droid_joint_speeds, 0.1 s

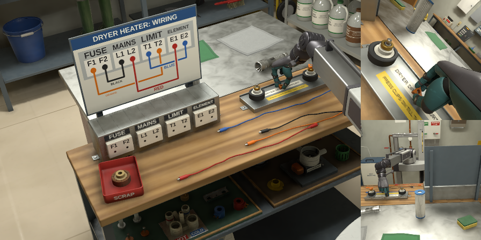R joints 15 92 224 22 -62 -37, 829 -132 35, -1 1 -100, 96 29 0, 13, tips 15 33 122, 23 60 122, 7 62 123, -8 28 65, -17 31 56. Torso joints 539. Base. Camera -478 804 1000, 77 -30 -57, -42 -90 -9

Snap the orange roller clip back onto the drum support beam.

[0.00, 0.09, 0.007, -0.02, -0.08, 0.04, 1.00, 0.004, 0.013, -0.002, 0.000, 0.000, 0.000, 0.000, 0.000, 0.000, 0.000, 0.000, 0.000, 0.000, 0.000, 0.000, 0.000, 0.000, 0.000, 0.00]
